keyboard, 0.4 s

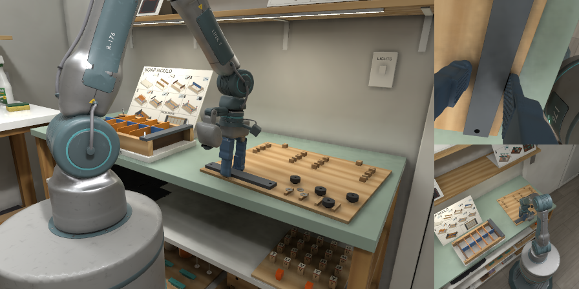R 31 337 808, -7 99 -8, -65 -11 -75, 44. Base. Camera 359, 0 30 95, 100 -1 0

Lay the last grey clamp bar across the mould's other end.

> r2 w1 x19
